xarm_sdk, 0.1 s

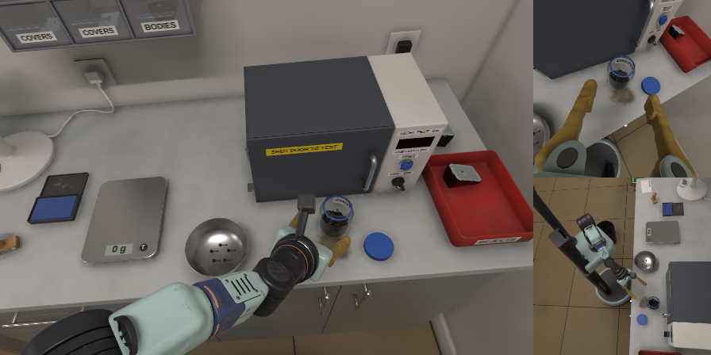R 37 -406 1037, 12 -74 -66, -99 -13 -4, 76. Camera -90 -163 1586, 42 -41 -81, -75 -66 -6
arm.set_servo_cartesian([36.5, -405.7, 1037.2, -176.7, -48.4, -85.3])
arm.set_gripper_position(646)

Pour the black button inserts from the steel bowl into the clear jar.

arm.set_servo_cartesian([59.5, -375.3, 1045.3, -174.4, -47.1, -95.7])
arm.set_gripper_position(629)
